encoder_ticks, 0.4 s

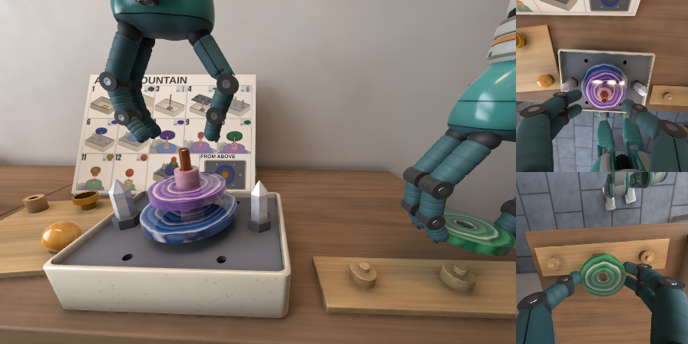R joints 87 89 -70 140 90 -79 -6, 333 -254 90, 0 0 -100, 20 98 0, 58, tips 0 -38 145, 12 37 146, -12 38 146. L joints 108 45 -67 107 -84 97 -16, 432 40 179, 2 3 -100, -19 -98 -3, 57, tips 0 37 145, 12 -36 147, -12 -37 146. Torso joints 434. Base. Head -9 21. Camera 195 -14 210, 93 -14 -35, -15 -99 0
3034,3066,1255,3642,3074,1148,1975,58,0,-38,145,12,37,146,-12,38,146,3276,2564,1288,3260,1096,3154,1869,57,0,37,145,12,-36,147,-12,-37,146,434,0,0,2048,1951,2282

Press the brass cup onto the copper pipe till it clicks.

3156,2874,1275,3564,3143,1052,2101,43,0,-21,142,12,24,144,-12,23,144,3222,2661,1295,3221,1078,3145,1716,59,0,38,145,12,-37,147,-12,-38,146,434,0,0,2048,1951,2281
